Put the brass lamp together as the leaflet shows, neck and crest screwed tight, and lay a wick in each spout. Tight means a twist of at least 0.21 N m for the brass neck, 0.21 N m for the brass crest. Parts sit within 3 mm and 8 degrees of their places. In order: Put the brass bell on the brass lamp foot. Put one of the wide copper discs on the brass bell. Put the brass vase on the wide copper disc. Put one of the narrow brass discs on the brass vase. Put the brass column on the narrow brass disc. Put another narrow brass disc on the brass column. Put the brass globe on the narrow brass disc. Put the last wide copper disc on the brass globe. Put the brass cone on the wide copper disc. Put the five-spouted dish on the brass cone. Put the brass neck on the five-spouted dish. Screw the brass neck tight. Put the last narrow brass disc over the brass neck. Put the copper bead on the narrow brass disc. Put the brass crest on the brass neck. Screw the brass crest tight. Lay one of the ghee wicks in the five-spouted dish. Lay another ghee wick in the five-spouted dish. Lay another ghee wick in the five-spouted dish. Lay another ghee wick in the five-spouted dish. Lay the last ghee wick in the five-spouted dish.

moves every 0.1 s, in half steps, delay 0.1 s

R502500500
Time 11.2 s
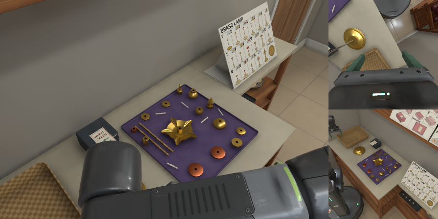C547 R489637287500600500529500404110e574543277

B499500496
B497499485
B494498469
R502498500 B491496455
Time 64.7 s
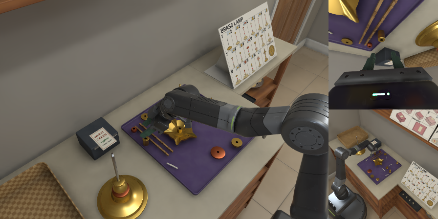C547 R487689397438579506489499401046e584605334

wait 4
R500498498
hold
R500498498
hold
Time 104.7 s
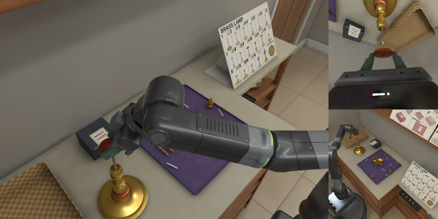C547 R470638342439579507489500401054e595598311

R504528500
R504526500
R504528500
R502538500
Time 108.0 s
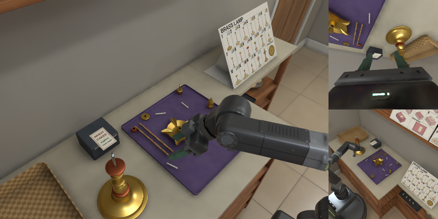C547 R516665361439579512480500402064e627595306

R603552561500508498500
R603550561502508498500
R601552563502508498500
R603552563500510498500
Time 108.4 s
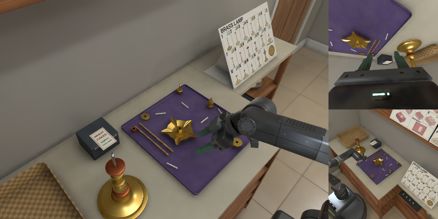C547 R538676374440579516474500403064e631595301

R603552563500510498500
R603552563500508498500
R599550561500508498500
R592548556500508498500
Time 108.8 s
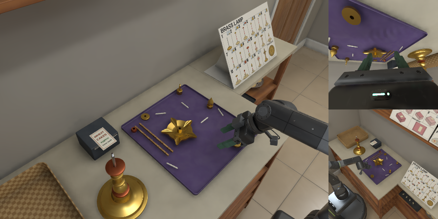C547 R560687387441578519468500405064e626595300

R574538545500506498500
R551526532500504498500
R527514519
hold
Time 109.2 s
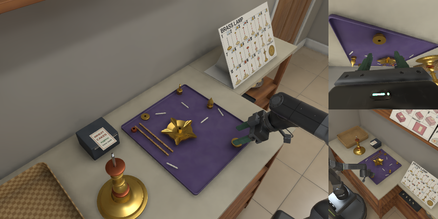C547 R576695396442579522464500407064e622595308

R502502502500502500500
hold
hold
R498512500
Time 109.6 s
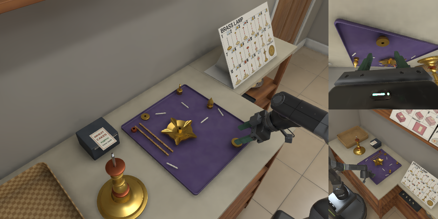C547 R577696397442579522464500407064e621595309

R498526500
R500542500
R500550500
R500544498
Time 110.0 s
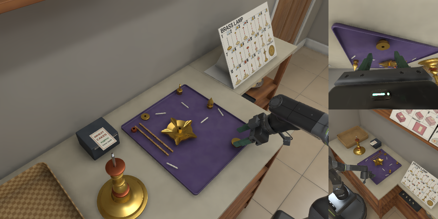C547 R577701398443579523463500407064e620595313

R500528498
R500512498
R500504500
hold
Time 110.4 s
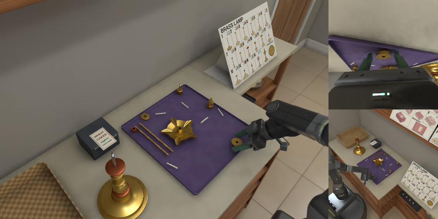C547 R577708397443579523463500407064e618595318

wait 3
R498500498
hold
R498500498
hold
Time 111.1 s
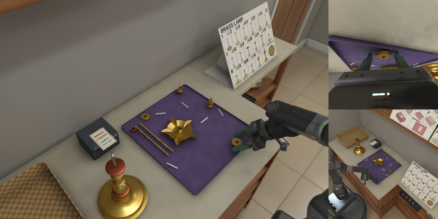C547 R577708397443579523463500407064e618595318

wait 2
R500500500500500500460
R500500500500500500460
R500498498500500500460
R500498498
hold
R500500500500500500460
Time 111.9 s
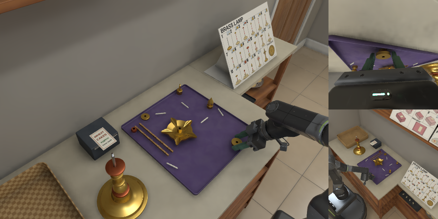C547 R577708397443579522463500407041e618595318

R500500500500500500490
R498500500500500500490
R498492500500500500490
R500480500
R494460496
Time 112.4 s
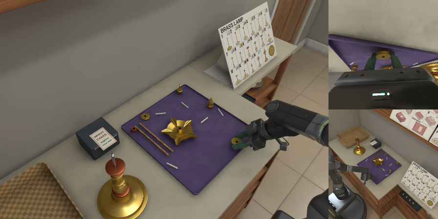C547 R577707397443579522463500407041e618595318

R480438489500498500500
R461426478500496500500
R441426467500494500500
R424430459502494500500
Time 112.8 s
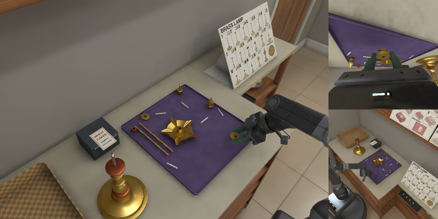C547 R571694394443579521465500406041e621595308

R412434454500492500500
R406438450500492502500
R404440450500492502500
R404440450500492502500
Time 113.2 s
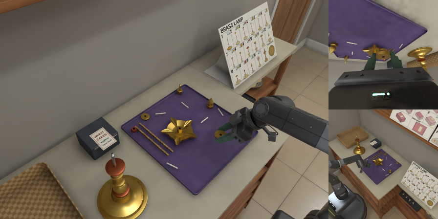C547 R552680384442579519470500405041e628595300

R402442450500492502500
R402442450500492502500
R402440448500492502500
R402440448500492500500
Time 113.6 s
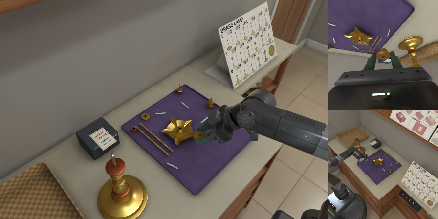C547 R532668374441579516475500403041e630595302

R402442450500490500500
R402442450500490502500
R404442450500492502500
R404442450498492502500
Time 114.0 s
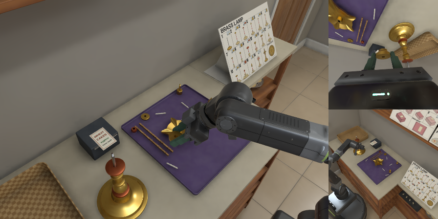C547 R511655363440579512481501402041e625595307

R402442450498492502500
R402446450500492502500
R400450447500492500500
R402460448500494500500
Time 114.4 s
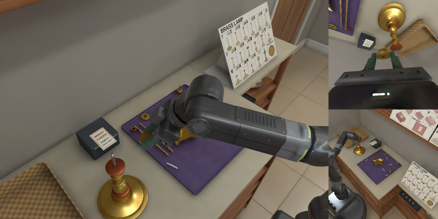C547 R490644352439579509487500401041e613595310

R408474452500496502500
R428486461
R451494474
R475496487
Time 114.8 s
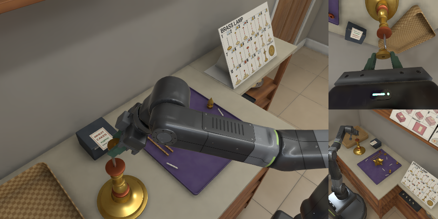C547 R472639342439579507489500401041e597597311

hold
hold
R504498500
hold
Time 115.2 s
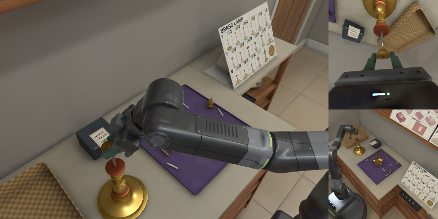C547 R470639341439579507489500401041e594598311

hold
hold
R506496502
hold
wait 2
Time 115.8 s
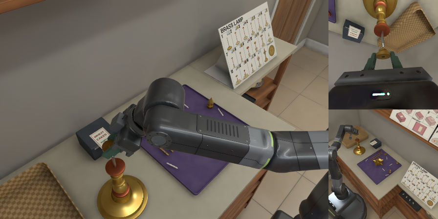C547 R470639342439579507489500401041e595598311

R502508500
R502516500
R502520500
R502520500
R504522500
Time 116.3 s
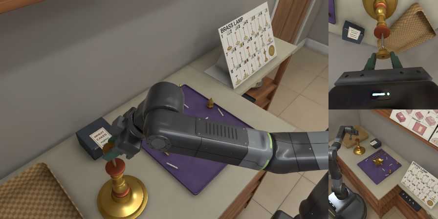C547 R470642342439579507489500401041e595598311

R504524500
R502532500
R500546500
R502546500
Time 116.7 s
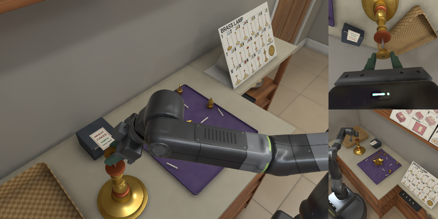C547 R470648341439579507489500401041e595598311

R502538500
R502526500
R502516500
R502506500
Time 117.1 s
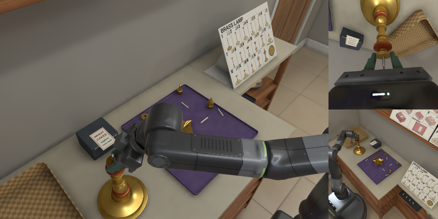C547 R470656341439579507489500401041e594598311

hold
hold
R502502502500500500516
hold
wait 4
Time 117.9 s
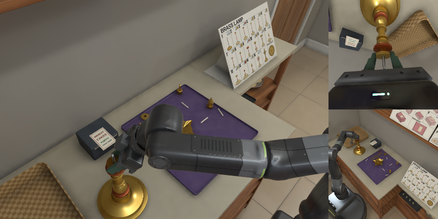C547 R470658341438579507489500401041e594598311

hold
hold
hold
hold
R506492498
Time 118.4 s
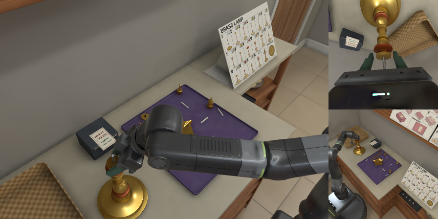C547 R470658342439579507489500401057e594598311

R514482499
R526468497
R538454498
R546456506500500500485
